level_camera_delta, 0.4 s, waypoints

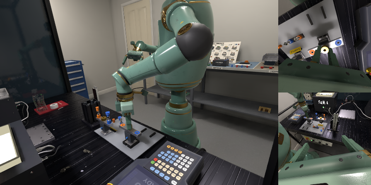R -70 154 1082, -33 53 -78, -94 -13 32, 110. L -73 343 562, -1 100 0, 16 0 -99, 23. Base. Camera 450, -3 33 94, 100 8 0

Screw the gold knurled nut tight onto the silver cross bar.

R500500500 L501501498499614499477 B500500500
